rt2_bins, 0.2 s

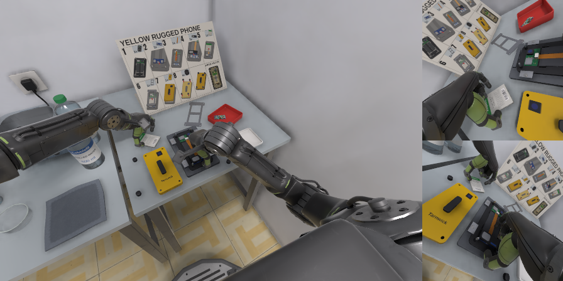R 450 -140 29, 3 -1 -100, 99 10 3, 38, tips 15 11 113, 15 84 115, 7 44 74, -10 40 66, -21 39 59. L 614 7 20, -1 0 -100, -79 62 0, 39, tips 15 -10 115, 15 -84 116, 7 -44 74, -10 -40 66, -21 -39 59. Base. Head -23 49. Camera 95 -31 536, 60 -26 -76, -39 -92 0

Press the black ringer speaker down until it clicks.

0 128 128 130 128 128 128 156 128 128 128 128 128 128 128 128 128 128 128 128 128 128 128 128 128 128 128 128 128 153 128 128 128 128 128 128 128 128 128 128 128 128 128 128 128 128 128 128 128 128
